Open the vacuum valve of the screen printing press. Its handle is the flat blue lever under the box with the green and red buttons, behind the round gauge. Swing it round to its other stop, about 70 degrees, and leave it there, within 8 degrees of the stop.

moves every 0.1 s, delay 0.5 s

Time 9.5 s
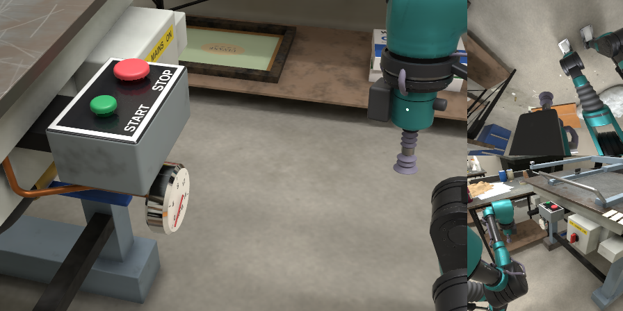C539 R544591357504599484555512583040e580568422

hold
R500502500
R501506500e508508494
R501511500e513515489
R501515499500500499500e512520489
R500519500e511522490
R500523500e512523491
R501526500e511522492
R500524500e509521493
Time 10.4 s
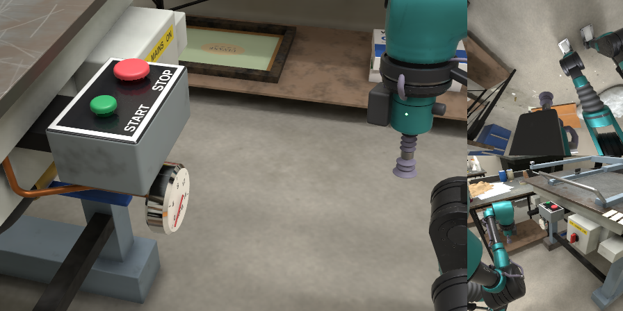C539 R544593357504599483555512583040e581569421

R500521500e507520493
R500520500e506519494
R499520500e506519495
R500519500e505519495
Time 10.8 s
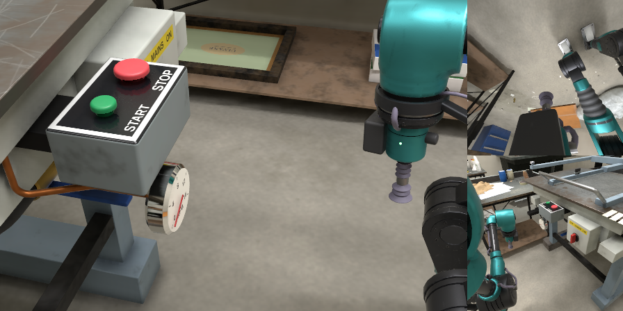C539 R544603357505598483555511583040e587579416

R500520500e505519495
R500521500e506519495
R500520500e505519494
R499519500e505519494
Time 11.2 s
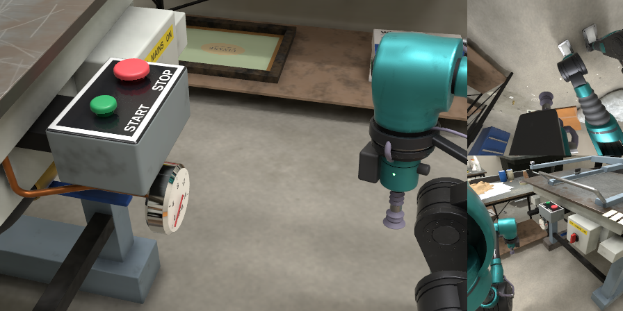C539 R544613357505599483555511583040e590588413

R499520500e505519495
R500521500e505519495
R500522499e506519494
R500522500e506519494
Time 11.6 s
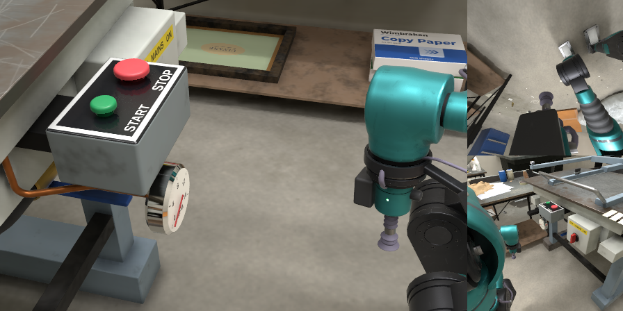C539 R544622357505599483555511583040e593596411

R500520500e506519494
R500520500e506519493
R499521500e506518492
R499519500500500501500e507517491
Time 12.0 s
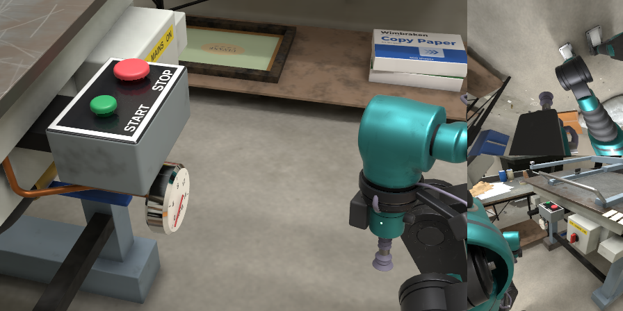C539 R544631357505599483555511583040e595605409

R500515500e507516490
R500510500e507512489
R500505500e506504489
R500501500e505499493
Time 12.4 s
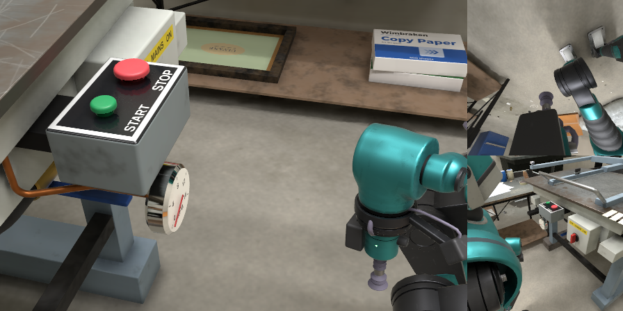C539 R544640357505599483555511583040e597613406

hold
hold
R498501501500500502500
R491498505501498509500
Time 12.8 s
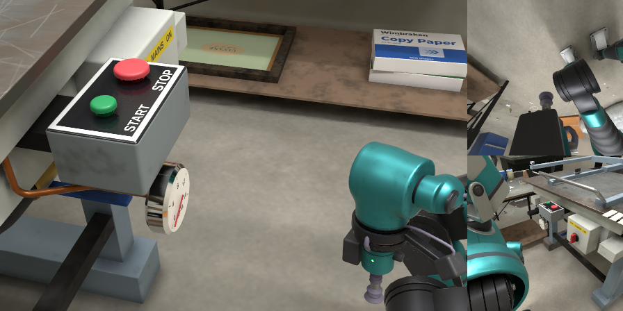C539 R544646357504599483555512583040e600620401

R483495510501495517500
R472491514502493525500
R463487517503492531500
R458484518504491533500e483512539
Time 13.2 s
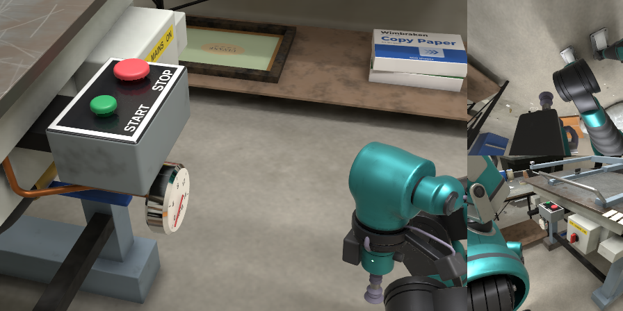C539 R544646357503599483555512583040e601620399

R456483518504490534500
R455482518505490533500
R455482518506491532500
R455481517506491531500e476500538
